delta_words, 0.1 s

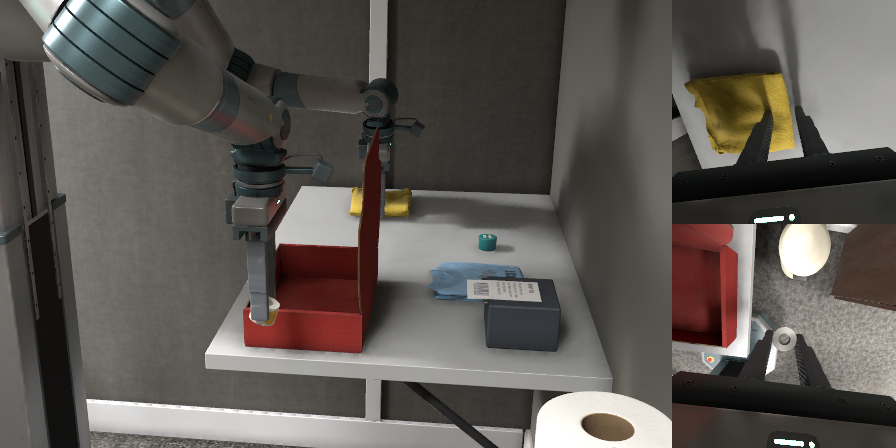R -102 506 1103, 0 100 0, -14 0 -99, 35. L 97 607 1855, 3 98 17, -8 18 -98, 36. Base. Camera 634, 0 33 94, 100 0 0

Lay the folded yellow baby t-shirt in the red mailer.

R right 0 close 3 L down 3 B500500500
